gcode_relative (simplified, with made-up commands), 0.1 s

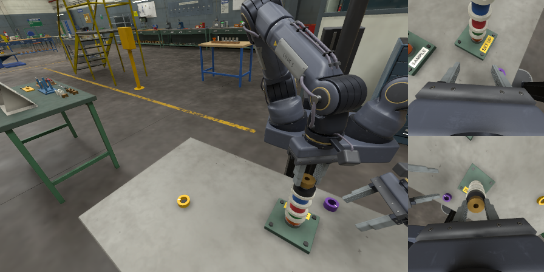R 479 -95 198, 0 0 -100, 43 -90 0, 38. L 453 43 98, 12 -66 -74, -98 -18 0, 74. Base. Camera 874 -189 561, -76 -35 -55, -38 92 -6

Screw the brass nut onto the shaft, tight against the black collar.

T1 G91 G1 X0.0 Y0.0 Z0.0 A0.0 B0.0 C-7.0 S32.5
